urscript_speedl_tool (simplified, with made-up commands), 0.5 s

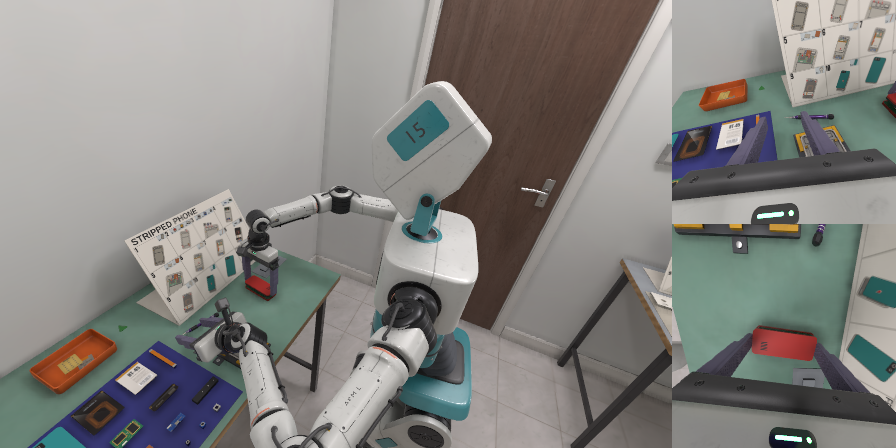R -198 773 834, 0 100 0, -84 0 54, 113. L -326 720 574, -73 50 46, 54 0 84, 62. Base. Camera 807, 5 51 86, 100 -9 0

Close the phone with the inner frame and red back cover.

right: speedl(in_tool([0.000, 0.000, 0.026, 0.00, 0.00, 0.00]), a=5)
right: rq_move(49)
left: speedl(in_tool([0.000, 0.000, 0.000, 0.00, 0.00, 0.00]), a=5)
left: rq_move(131)
set_base([0.000, 0.000, 0.000])
